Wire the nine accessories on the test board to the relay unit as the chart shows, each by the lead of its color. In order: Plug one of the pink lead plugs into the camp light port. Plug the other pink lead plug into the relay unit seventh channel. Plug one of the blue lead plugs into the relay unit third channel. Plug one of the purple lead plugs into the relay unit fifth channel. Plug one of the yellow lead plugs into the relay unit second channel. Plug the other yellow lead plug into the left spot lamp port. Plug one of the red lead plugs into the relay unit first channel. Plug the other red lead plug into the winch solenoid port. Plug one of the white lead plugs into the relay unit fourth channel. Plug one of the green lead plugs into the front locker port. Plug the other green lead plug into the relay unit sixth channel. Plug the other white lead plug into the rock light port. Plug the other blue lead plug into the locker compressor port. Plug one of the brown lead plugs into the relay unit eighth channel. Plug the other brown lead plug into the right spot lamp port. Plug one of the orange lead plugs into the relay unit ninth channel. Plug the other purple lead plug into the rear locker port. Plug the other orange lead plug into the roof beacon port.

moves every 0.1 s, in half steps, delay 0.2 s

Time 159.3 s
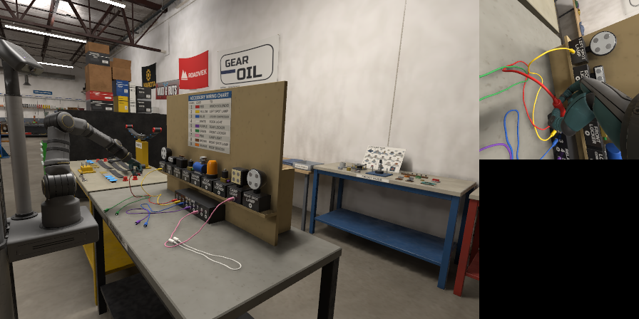C509 R358582603537592488533498594003t514527590i515549591m505537553e310507515

R564478522508434500500
R561480513508434500500
R558482507509432502500
R554484502509430502500
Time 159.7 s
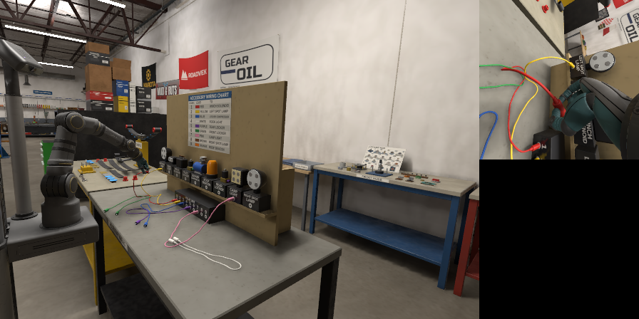C509 R367579608538592503499497600003t514527590i515549591m505537553e321507514

R552486501509428504500
R554494502509428504500
R559506505509428504500
R563522512507440504500
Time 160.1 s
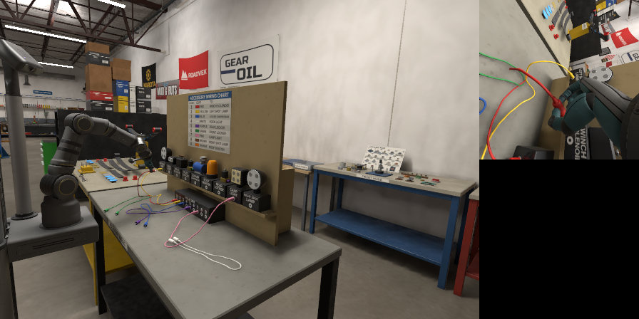C509 R376577609532592520461493592003t514527590i515549591m505537553e333508516

R559540519505458503500
R544540519t503510496m500501499
R528530513
hold
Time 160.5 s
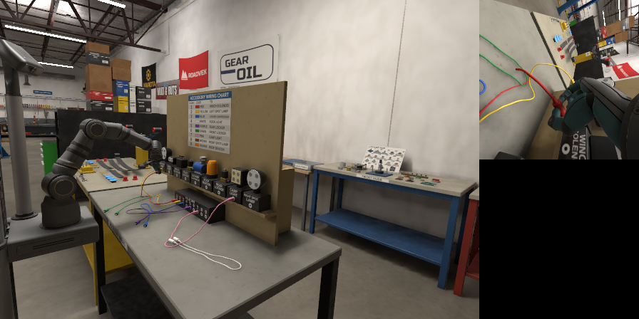C509 R383581612524592530440490579003t514527590i515549591m505537553e341513521

hold
hold
hold
hold
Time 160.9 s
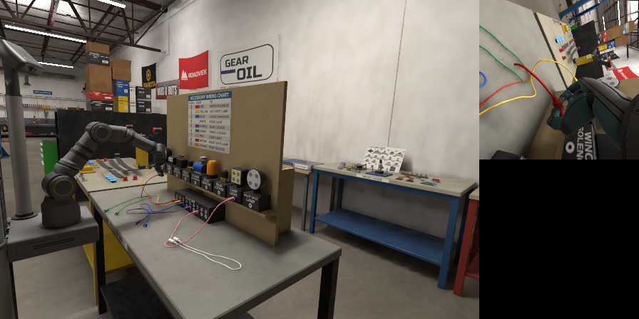C509 R386583613524592531438490578003t516527590i515549591m505538552e345516524

R523504500499492502500
R544510503497486505500
R565514510497482505500
R571514518497484505500
R562510523
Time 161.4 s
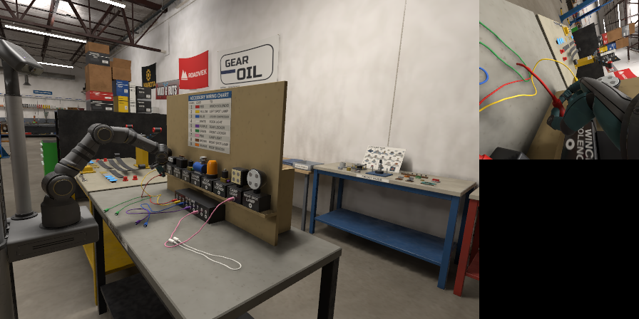C509 R389584614521593531435490575003t516527590i515549591m505538552e347518525

R550504524
R537502521
R528500519
R523500517
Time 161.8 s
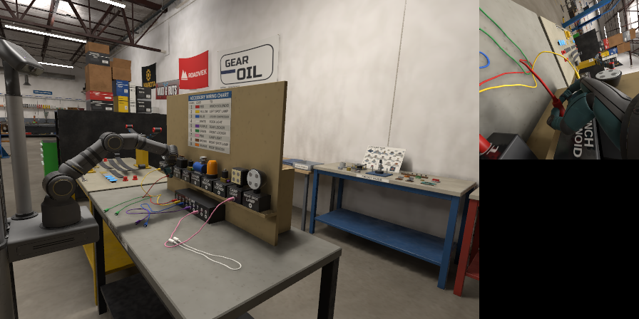C509 R398586617518593531431490571003t516527590i515549591m505538552e356529532

R521500515
R518498512
R517498510t500510496i502489493
R517498508
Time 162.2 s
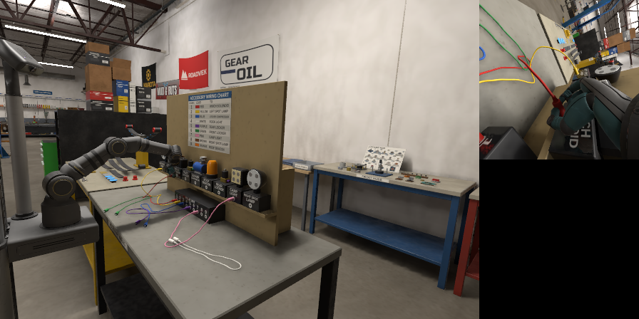C509 R401586620518593531431490572003t516527590i515549591m505538552e358533533

R515498508
R515500508
R513500509
R513500511
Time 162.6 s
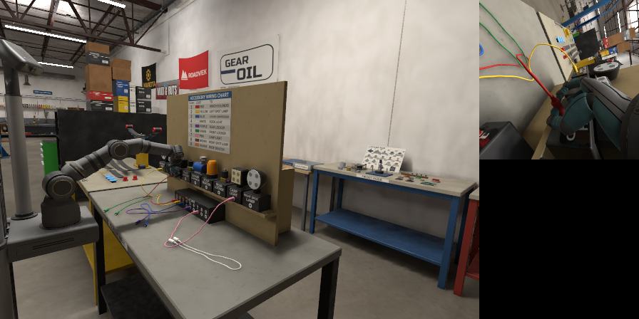C509 R403586621518593531431489572003t517527590i520548591m505538552e360536535

R515500510
hold
hold
hold
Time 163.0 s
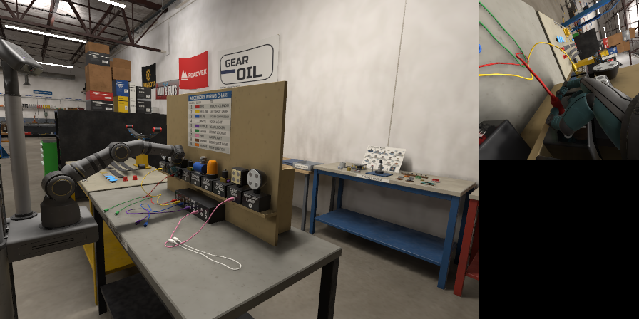C509 R404586622518593531431489571003t517527590i520548591m505538552e361539536

hold
hold
R509498504t500515493i498486491m500500501
R510498508t501517491i499484489
R510498508t501518491i500483489
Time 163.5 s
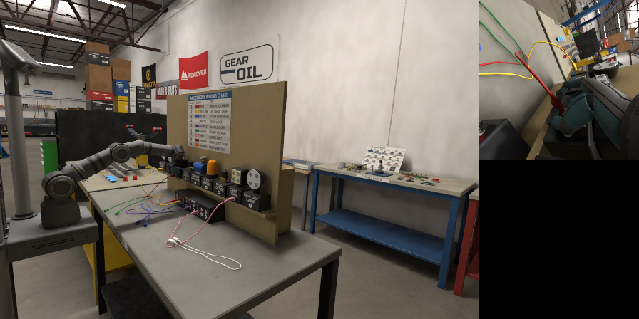C509 R404586622518593531431489572003t517527590i520548591m505538552e361540536

R514498507
hold
Rt499518490i504484490
hold
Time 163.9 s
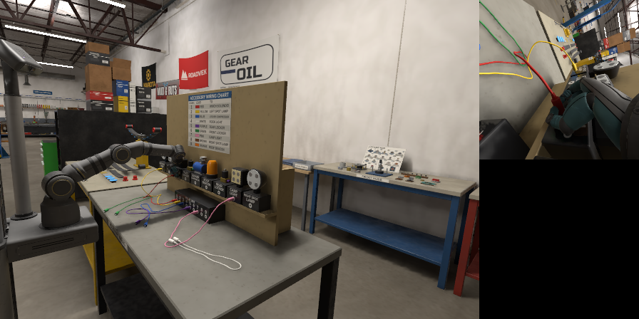C509 R404586623518593531431490571002t518528590i516548591m505538553e362541537

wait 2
R509496502
R506498498t499513493i503487493
R504498499t499505498i501495498
Rt500499500i500501500
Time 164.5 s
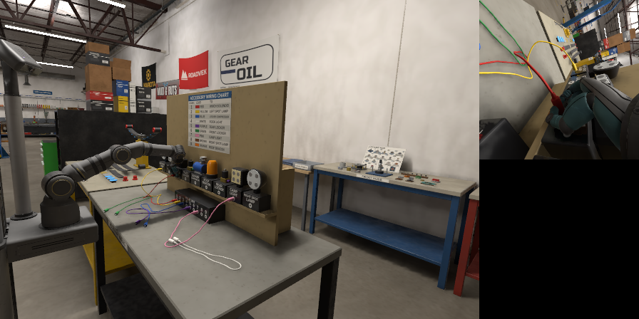C509 R405586623518593531430490571002t519528590i515548591m505538553e362542537

Rt500499500
Rt500498500i500501500
R504498499t500498500i500501499
Rt498494500i499507500m500499501
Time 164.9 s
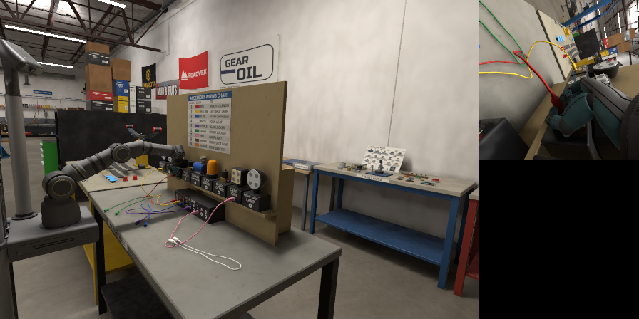C509 R405586623518593531431490571005t519526590i515550591m505538553e361540536

Rt497493501i499509500m500500502
Rt496496500m500498505
Rt497500500i499503500m500499509
Rt498501500m501500509
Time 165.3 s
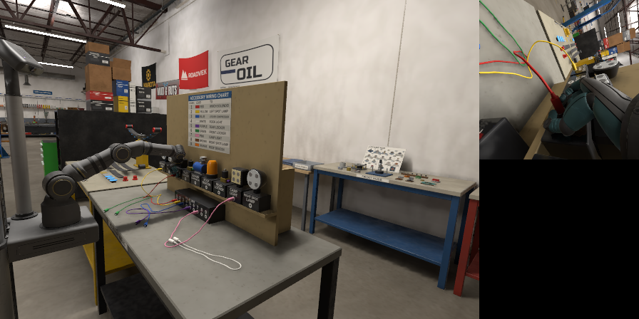C509 R405586623518593531431490571015t517520591i514557591m505537554e361540536

Ri500499500m501501508
Rm500502506
Rm500502505
R503500503498500501500m500502504
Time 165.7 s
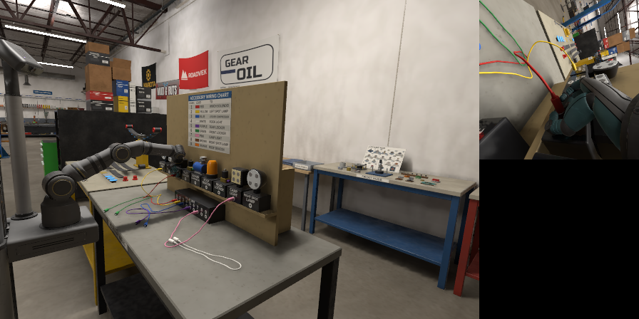C509 R405585622518593531431489571014t515520591i514558591m506536563e361540536

hold
hold
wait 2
R495482495m499501502
R483464484
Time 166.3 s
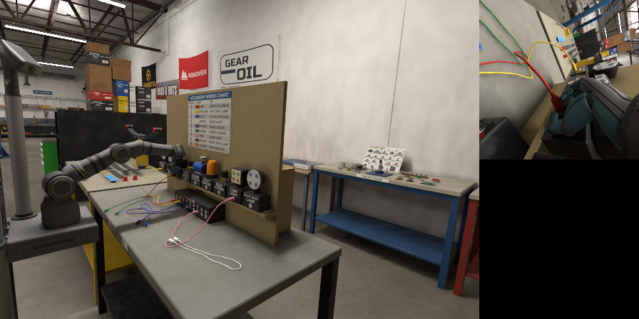C509 R405585622518593531430490571014t515520591i514558591m506536565e361540536

R462454467
R440456448m500501499e441394456
R422462434m500500497
R414468428
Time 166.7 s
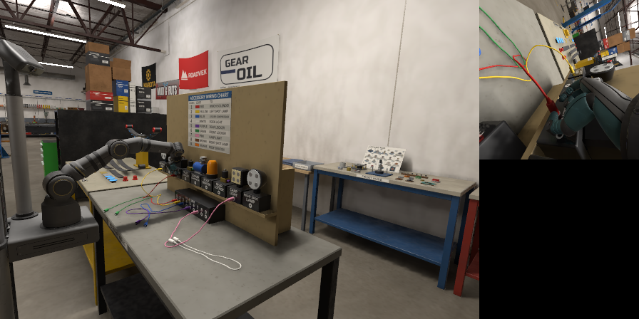C509 R402581620518593531431490571014t515520591i514558591m505537566e360536534

R420474434
R433480443m500500499
R455488462
hold
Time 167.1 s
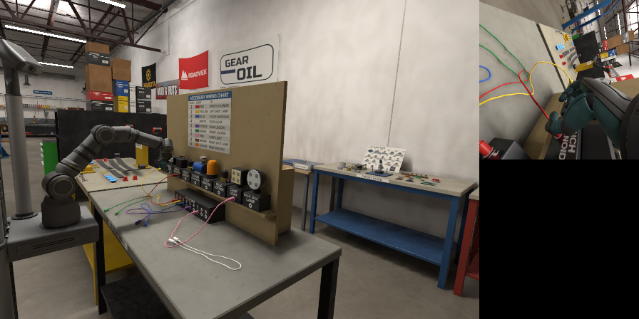C509 R391576610519593531431490572014t515520591i514558591m505537563e349519526

hold
hold
hold
hold
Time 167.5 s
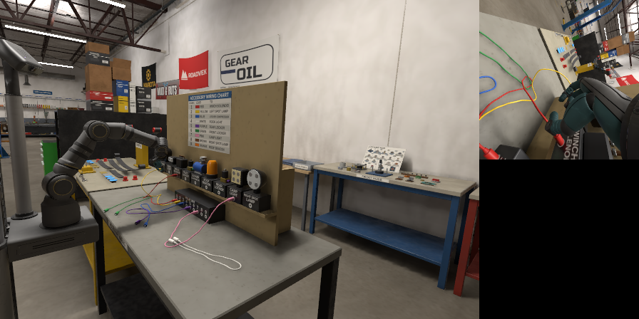C509 R386575607518593531431490571014t515520591i514558591m505537563e345514521

hold
B500507500
B500520500
B500535501
B501548501
B501557501
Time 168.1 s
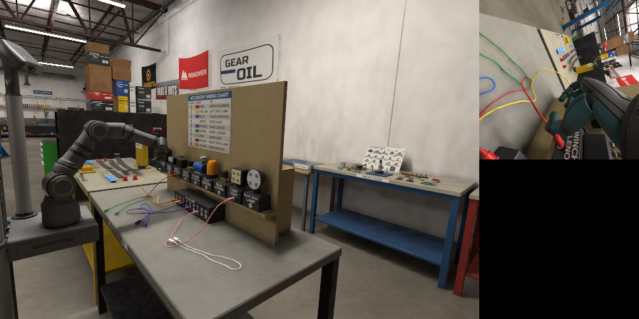C509 R385575608518593531431490571014t515520591i514558591m505537563e343514524

B501564501
B500566501
B500565501
B501560501
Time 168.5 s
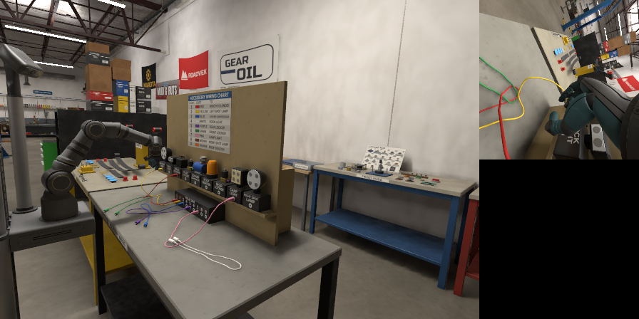C509 R370575626518593531430490571014t515520591i514558591m505537563e329514540

B501551501
B501539500
B500525500
B500512500
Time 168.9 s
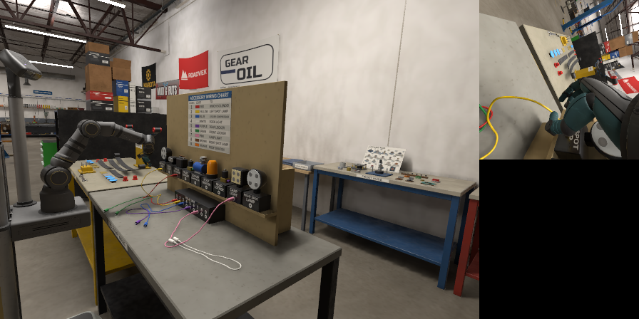C509 R354575645518594530430490571014t515520591i514558591m505537563e314514559

hold
hold
hold
hold
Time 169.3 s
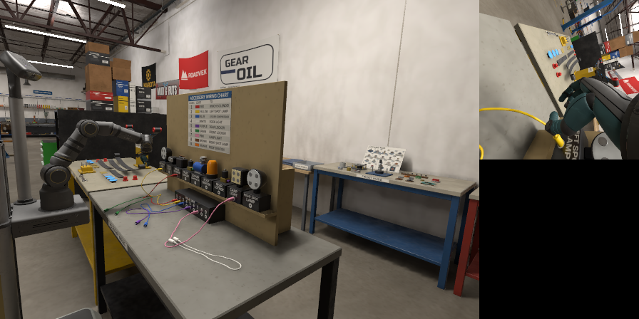C509 R350575650518593531430490571014t515520591i514558591m505537563e309514564

hold
hold
R516500469499514504500
R533500437498528509500
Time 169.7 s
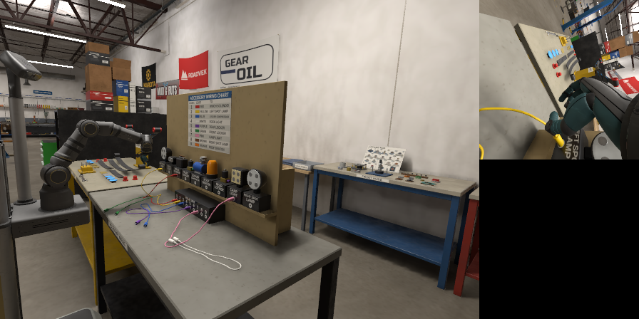C509 R350575650518593531430490571014t515520591i514558591m505537563e309514564

R552502401496544516500
R563502378494554518500
R571504363493560520500
R571504357494564522500
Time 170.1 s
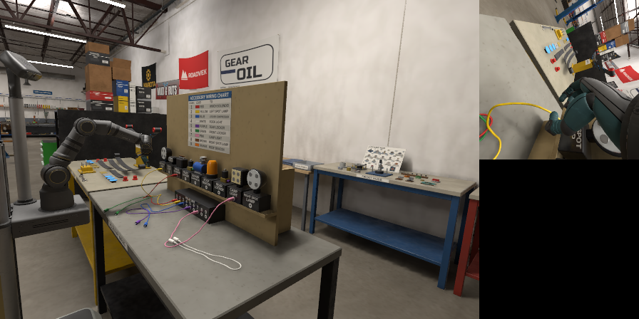C509 R355575641518595527441488580014t515520591i514558591m505537563e308512561

R573504354494564522500
R575504354494566522500
R575504356494566522500
R575504356494566522500
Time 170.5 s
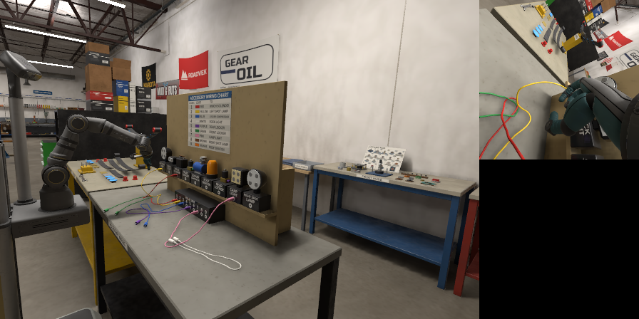C509 R366576620515597519471486595014t515520591i514558591m505537563e305508552

R575506354496564522500
R575508354497564521500
R574512352499564521500
R575514354502564522500t500503500i500498500
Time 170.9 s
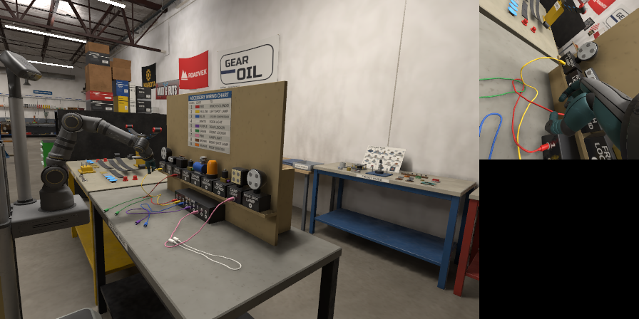C509 R377577599509599512506487599014t515520591i514558591m505537563e304507547

R575516354504564522500t500505499i501496499m500500499
R575518354505564519500t500502500i500498500
R574522352507564519500t500504498i501495498
R574524352507564517500t501509496i502491496m500500497
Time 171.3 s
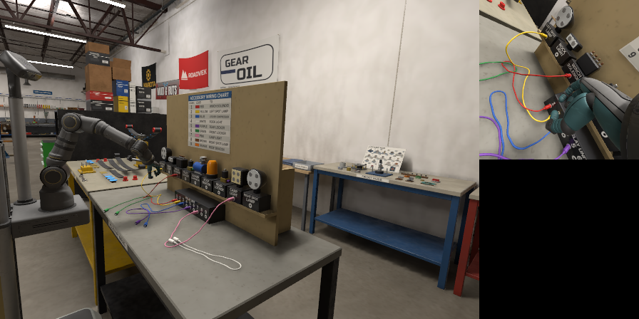C509 R388579577501599512539489592010t515523590i515556591m505537562e307507544

R574526352511564518500t500499500i500499500m500499500
R573528354512564515500i499504502m500500501e561532488
R572532352514564515500
R572534352514564513500i499503501
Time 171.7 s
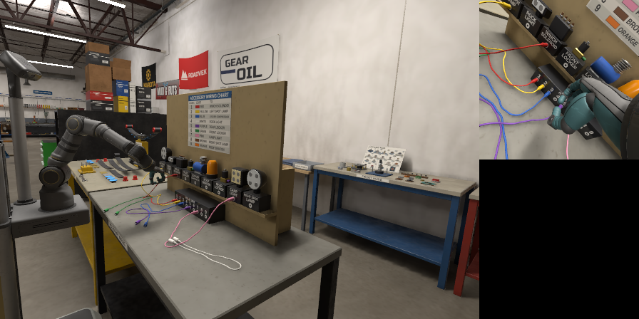C509 R399583556496599516567491574004t515527589i516551590m505536561e314510542

R572534352516564512500
R570534353516564512500
R571534355518564512500
R571536355518564512500
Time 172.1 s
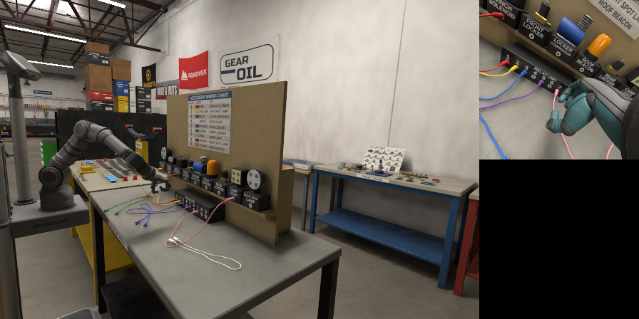C509 R410587534495597526588492547010t515523590i514556591m505537562e324516539

R569542357518564512500
R567554364516562512500
R556578386513552511500
R543600412510540508500
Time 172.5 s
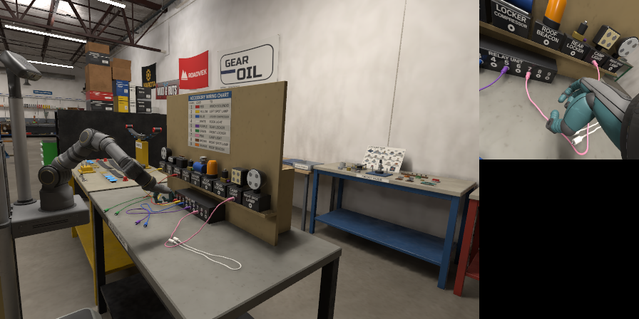C509 R421593513498594535599496516010t515523590i514556591m505537562e334526532

R527608445507526502500
R515600471
R506570490
R502540499
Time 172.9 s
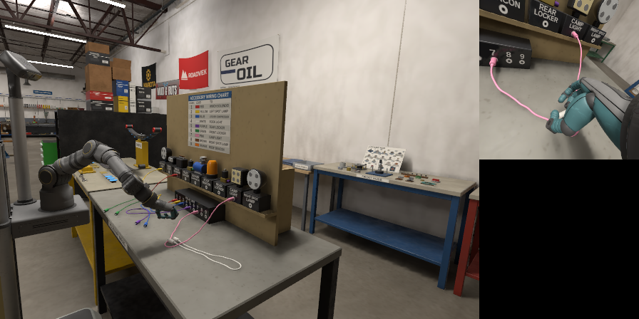C509 R428606500502591541600500495010t515523590i514556591m505537562e341538525

hold
R501506502
hold
hold
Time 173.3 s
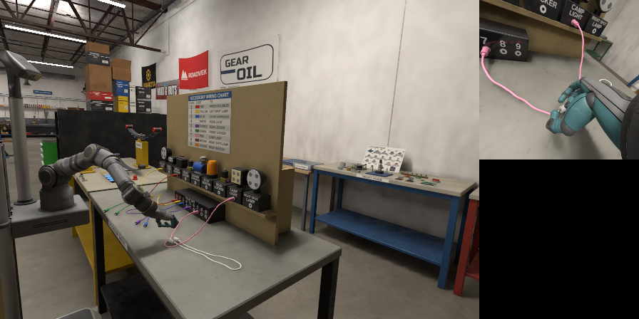C509 R428613499503591541600500493010t515523590i514556591m505537562e343542523

hold
hold
hold
R499498502
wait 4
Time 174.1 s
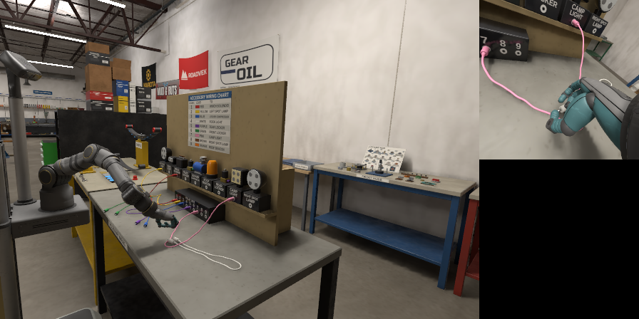C509 R428613499503591541600500493010t515523590i514556591m505537562e343542523

R506516523e509508516
R510532545
R513548555
R512552551
R507552535
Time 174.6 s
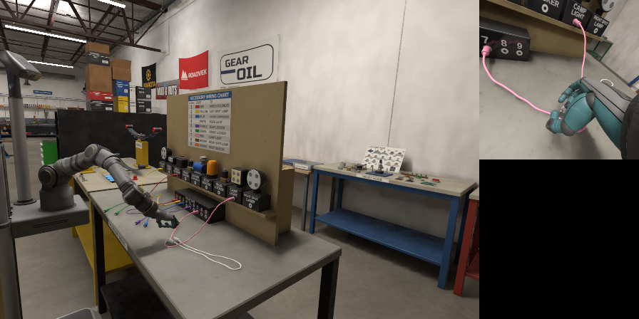C509 R429615502503591541600500494010t515523590i514556591m505537562e343542524

R506548521
R503536510
hold
R501508502500498500500
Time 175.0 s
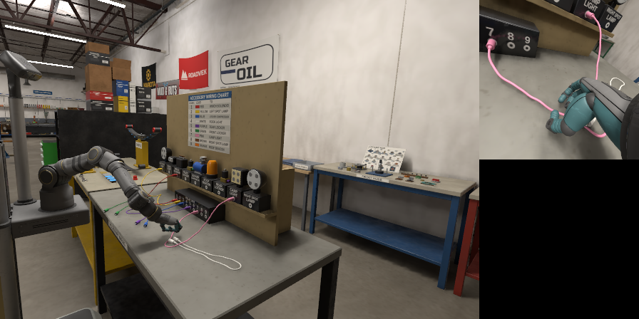C509 R430623508503591541600500494010t515523590i514556591m505537562e345545527

Rt500502500i500497500
Rt500504500i501495500
hold
Rt500503500i501495500
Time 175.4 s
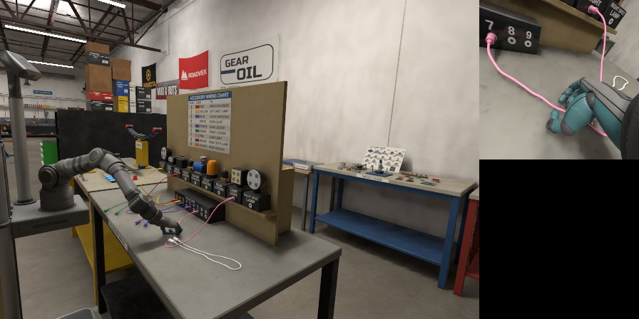C509 R430625508503591541600500494010t515523590i514555591m505537562e345546527

Rt500502500i500495500
Rt500502500i500495500
Rt500502500i500495500
Rt500503500i501495500
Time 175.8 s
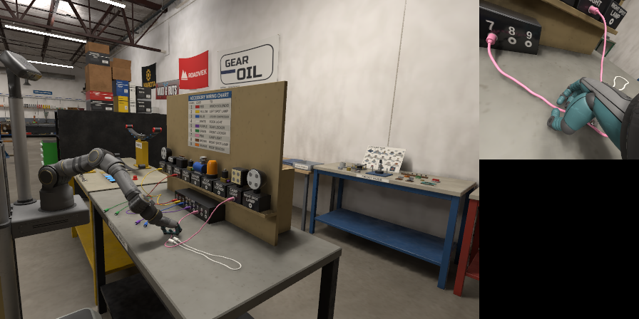C509 R430625508503591541600500494003t515527590i515549592m505537562e345547526

Rt500503500i501495499
Rt500504500
Rt500504500i500497499
R500500500t500504500i501496499
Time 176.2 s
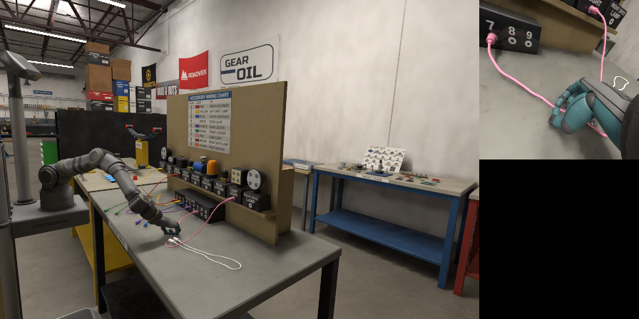C509 R430625508503591541600500494000t515530590i516544592m505537562e345547526

Rt500505500
Rt500503498i500497498
Rt501509495i501492494m500500498
Rt502515491i502487490m500500497
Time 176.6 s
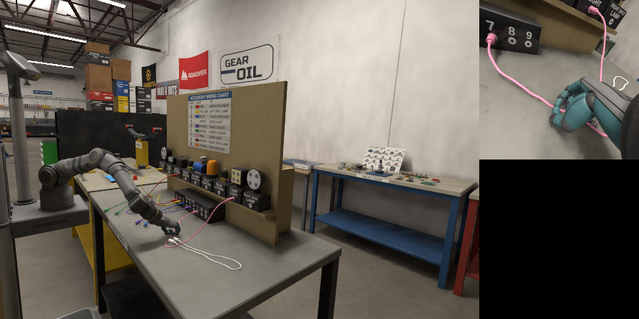C509 R430625508503591541600500494000t515532592i517543592m505537562e345547526

Rt503517489i504485488
R498498501m500500497
R497486503
R495470505i503487490m500500497
R489448511
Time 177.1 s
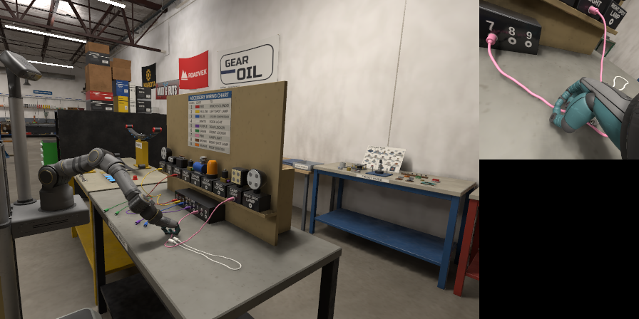C509 R430625508503591541600500494000t514533591i516541591m505537559e345546526

R480430520m500500497
R481416530500498500500
R483408538500496500500m500500498
R490406546501490502500m500500498
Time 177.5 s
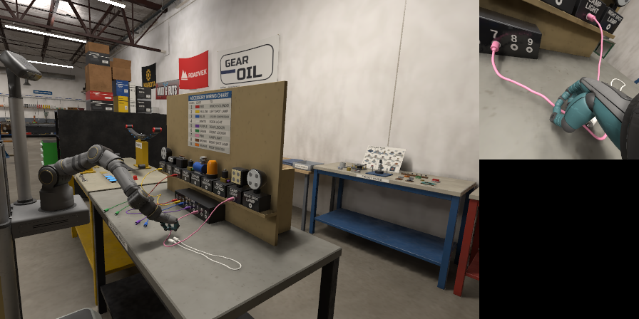C509 R429619509503591541600500494000t515533591i516540591m505537556e344542528

R494408555501484502500
R497414565501478502500m500501498
R496424571500470500500
R492442577500462500500
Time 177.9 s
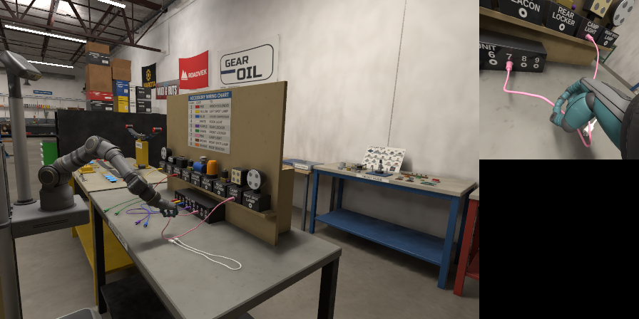C509 R427606515501591541600500498000t515533591i516540591m505537554e339533532

R485464576500456500500
R480490574500452500500
R475512569500448500500
R473534563500448500500e516522506
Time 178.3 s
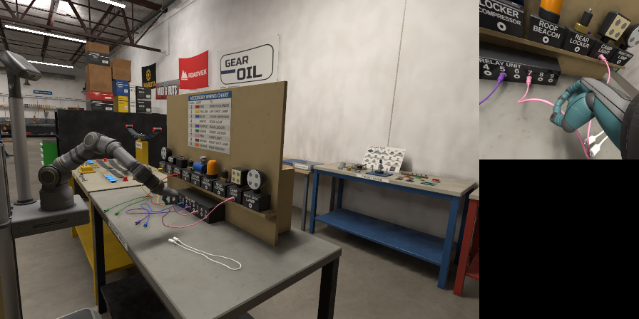C509 R425596526494591540599500515000t515533591i516540591m505538552e337529535

R471550555500450500500
R473568547500456500500
R476584535501464502500
R480596524501470502500t503515491
